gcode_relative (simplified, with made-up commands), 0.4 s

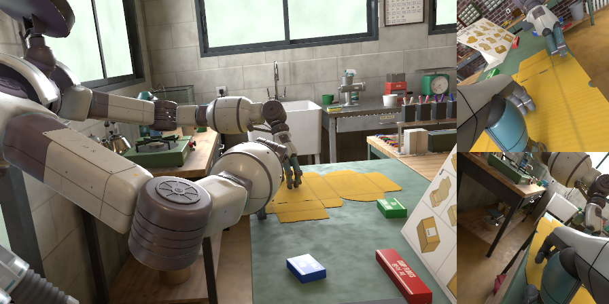R 667 -14 824, 3 14 -99, 17 97 14, 28, tips 24 24 134, 25 92 135, 8 54 93. L 820 179 843, 1 -1 -100, -8 100 -1, 67, tips 21 -14 153, 30 -102 155, 6 -101 154. Base. Camera 388 -1119 1280, 17 96 -23, 98 -20 -9

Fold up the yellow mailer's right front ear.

T1 G91 G1 X1.5 Y6.7 Z0.0 A0.0 B0.0 C0.0 S27.5
T2 G91 G1 X0.0 Y0.0 Z0.0 A0.0 B0.0 C0.0 S52.0
T2 M100 (thumb) -1.0 -0.7 0.1
